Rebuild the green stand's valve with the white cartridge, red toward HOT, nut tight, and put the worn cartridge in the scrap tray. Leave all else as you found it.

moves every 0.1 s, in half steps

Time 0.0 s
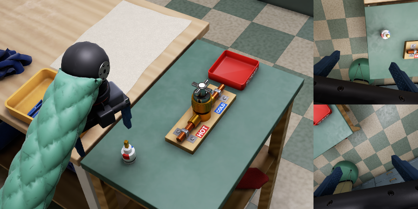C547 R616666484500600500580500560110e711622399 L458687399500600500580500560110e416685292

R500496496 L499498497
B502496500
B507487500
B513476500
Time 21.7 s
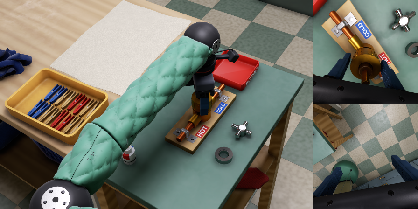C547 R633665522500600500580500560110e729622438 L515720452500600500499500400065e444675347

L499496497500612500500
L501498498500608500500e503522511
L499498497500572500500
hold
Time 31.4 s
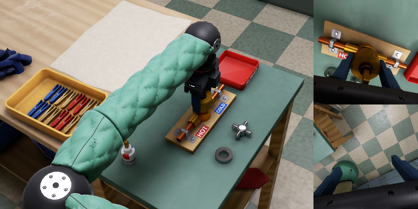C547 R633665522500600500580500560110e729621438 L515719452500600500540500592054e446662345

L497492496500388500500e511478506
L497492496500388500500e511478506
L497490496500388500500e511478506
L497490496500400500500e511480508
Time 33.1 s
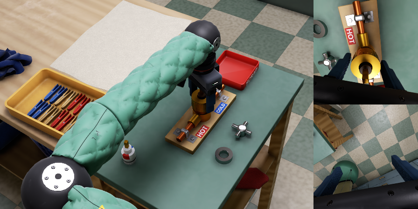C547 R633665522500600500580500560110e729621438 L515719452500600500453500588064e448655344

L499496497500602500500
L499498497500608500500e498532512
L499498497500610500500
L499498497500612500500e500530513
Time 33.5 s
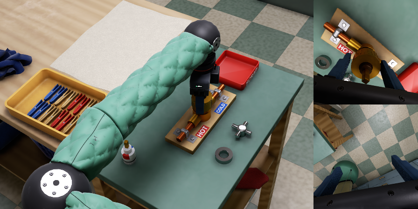C547 R633665522500600500580500560110e729622438 L515718452500600500527500596064e447660345

L501498498500612500500
L501498498500612500500e500530513
L500500496500610500500
L500498496500612500500e501528512
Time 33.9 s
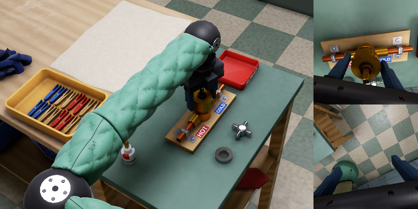C547 R633665522500600500580500560110e729621438 L515719452500600500588500547064e445665345

L499498497500610500500
L501498498500610500500e502524513
L501498498500610500500
L501496498500612500500e502524513
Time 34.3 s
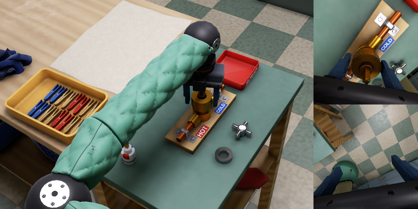C547 R633665522500600500580500560110e729622438 L515719452500600500595500469064e445669346

L499498497500610500500
L499498497500610500500e502524510
L500498496500610500500
L500498496500610500500e503520511
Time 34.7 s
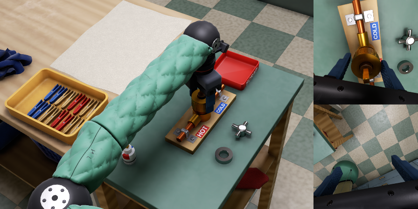C547 R633665522500600500580500560110e729622438 L515719452500600500543500410064e444673347

L499498497500610500500
L499496497500610500500e503520511
L501498498500610500500
L501498498500598500500e505516512
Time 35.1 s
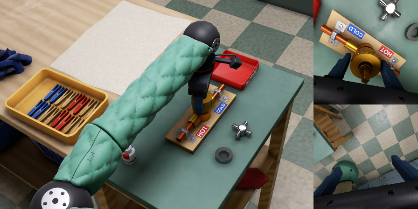C547 R633665522500600500580500560110e729621438 L515719452500600500465500406064e444677347

L499500497500580500500
L499496497502550501500
hold
L499496497500504500500
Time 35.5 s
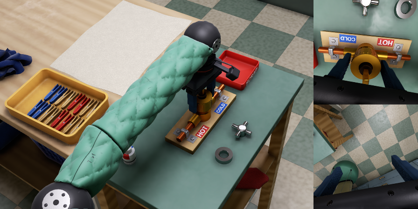C547 R633665522500600500580500560110e729622438 L515719452500600500432500427064e444678348

hold
hold
L500498496500498500460
L500498496500498500460
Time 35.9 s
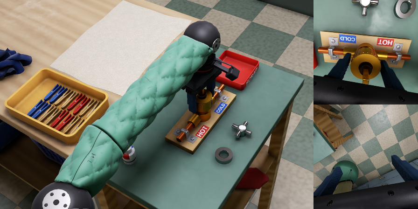C547 R633665522500600500580500560110e729622438 L515719452500600500432500427064e444678348

L499496497501500498460
hold
L497496496500500500490
L499496497500500500490
L499496497500496500490
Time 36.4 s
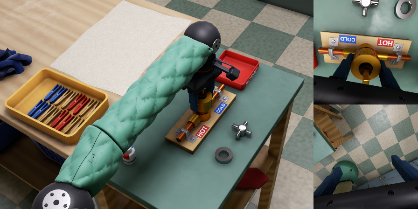C547 R633665522500600500580500560110e729621438 L515719452500600500432500427053e444678348

L499496497500472500500e505496507
L497496496500442500500
L497496496500414500500
L497494496500398500500e507490508
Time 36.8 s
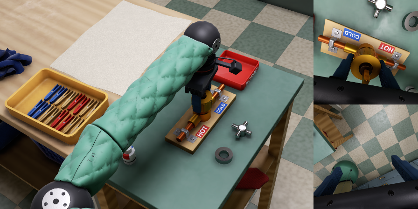C547 R633665522500600500580500560110e729621438 L515719452500600500463500407053e444677347

L497494496500388500500
L497494496500388500500e506486505
L497494496500388500500
L497494496500386500500
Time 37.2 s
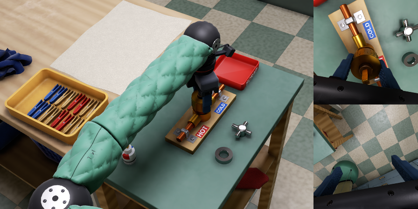C547 R633665522500600500580500560110e729622438 L515719452500600500541500409053e444673347

L497494496499388502500e507488508
L497494496499390502500
L497494496500388500500e508480506
L497492496500386500500
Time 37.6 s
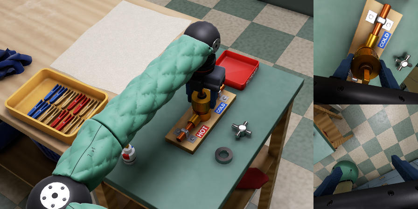C547 R633665522500600500580500560110e729621438 L515719452500600500594500466053e445670346

L497492496500388500500
L497492496500386500500e508484506
L497492496500386500500e509476505
L497492496500388500500e510480507
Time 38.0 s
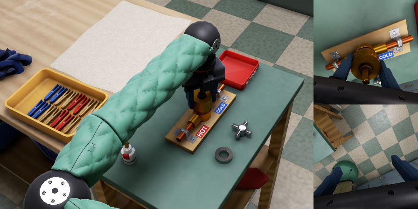C547 R633665522500600500580500560110e729621438 L515719452500600500590500544053e445665345

L497492496500388500500e510482507
L497492496500388500500e511478508
L497492496500388500500
L497490496500386500500
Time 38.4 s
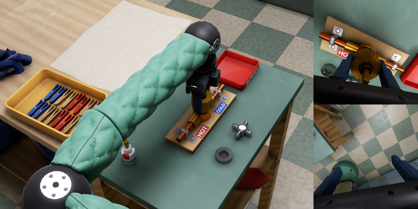C547 R633665522500600500580500560110e729621438 L515719452500600500530500595053e446660345

L497490496500390500500e511480508
L497490496500390500500e512474507
L497490496500400500500e513478509
L499494497500416500500e511484508
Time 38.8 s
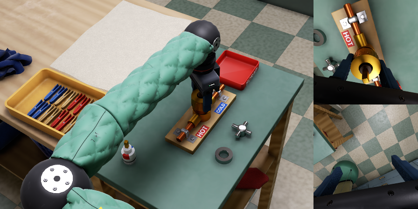C547 R633665522500600500580500560110e729621438 L515718452500600500455500589053e448655344

L499496497500450500500
L499496497500480500500
L499496497500496500500
hold
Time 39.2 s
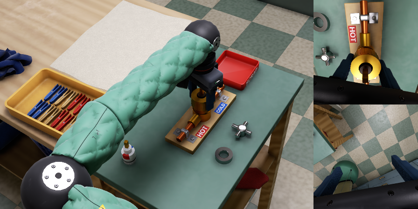C547 R633665522500600500580500560110e728622438 L515718452500600500436500577053e448653344

L499494497
L499474497
L499450497
L501422498
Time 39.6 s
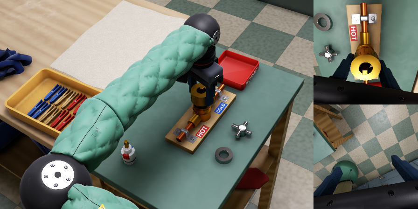C547 R633665522500600500580500560110e729622438 L515712452500600500436500577053e449651343

L499406497e516466504
L494408499e515466501
L484426501e512476502
L471464503
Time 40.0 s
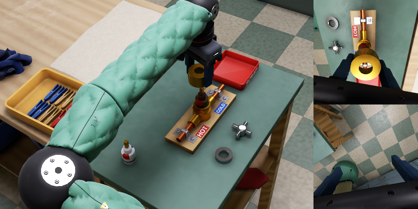C547 R633665522500600500580500560110e729622438 L513695452500600500436500577053e451643341

L458504507
L447542511
L442566512
L439580513
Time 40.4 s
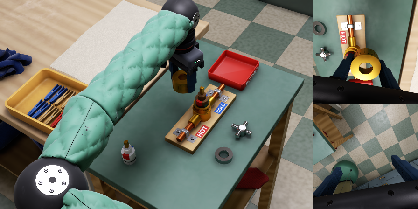C547 R633665522500600500580500560110e728622438 L501705455500600500436501577053e448649340

L440580511e485550508
L440582511e487548507
L440580511e488552510
L451578508e490552511
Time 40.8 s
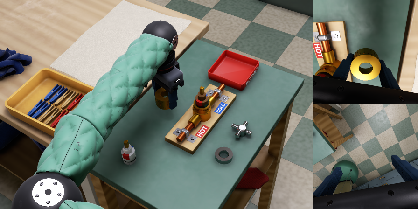C547 R633665522500600500580500560110e729622438 L489723458500600499436501577053e444658339

L463570506e495542513
L478556502
L491536500
L499514497
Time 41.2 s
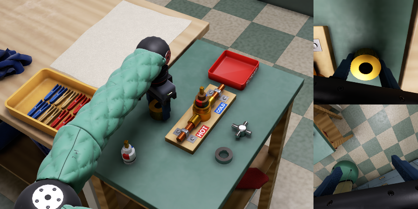C547 R633665522500600500580500560110e729622438 L485735459500600500436500577053e442664340

R500496496 L502504496
hold
hold
L499498497500500500514
hold
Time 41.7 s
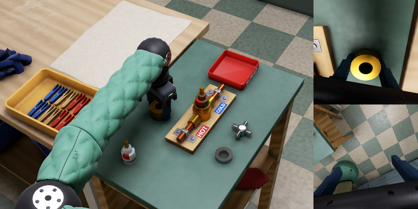C547 R633665522500600500580500560110e729622438 L485735459500600500436500577053e442665340

hold
hold
L501494498
L501474498
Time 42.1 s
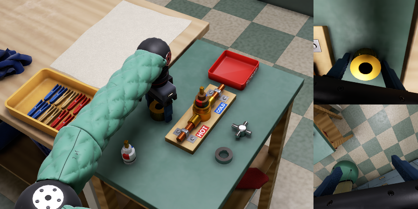C547 R633665522500600500580500560110e729622438 L485734459500600500436500577067e442665340

L502450496500502500500
L513424493500516500500
L528412490500534500500e513470509
L546418486500558500500e516472513
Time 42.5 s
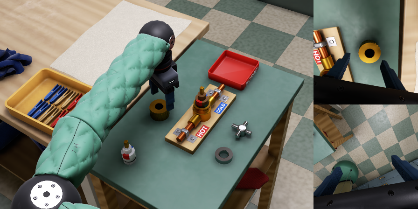C547 R633665522500600500580500560110e729622438 L489719458500600500450500587067e443659339

L561436482500578500500e516482517
L569452480500588500500
L573456482500592500500
L572462479498592499500e515506528
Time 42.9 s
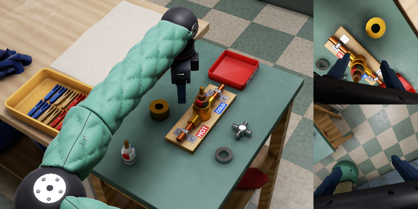C547 R633665522500600500580500560110e729622438 L504709454499600500511500599067e445656341

L569464480498588499500e516502529
L557472482500572500500e514504525
L541486486500554500500e511508522
L521510491499530497500
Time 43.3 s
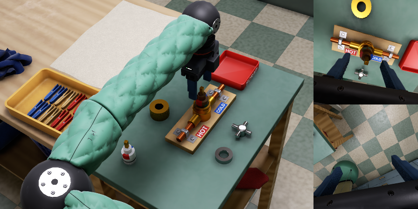C547 R633665522500600500580500560110e729622438 L514705452499600500556500583067e447656344

L506524497
L501522498
L499508497
hold
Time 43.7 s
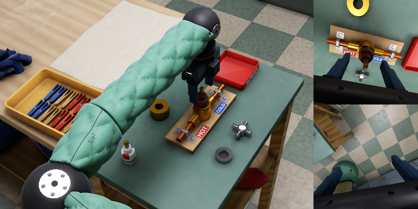C547 R633665522500600500580500560110e728622438 L515709452500600500558500582067e447658345

hold
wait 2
L499498497500500500460
L499498497502500501460
L502496496502500501460
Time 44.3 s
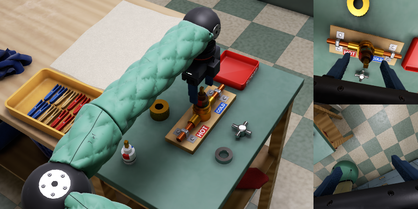C547 R633665522500600500580500560110e729622438 L515709452500600500557500582057e447658345

L500496496
L499496497500500500460
L499498497500500500472
hold
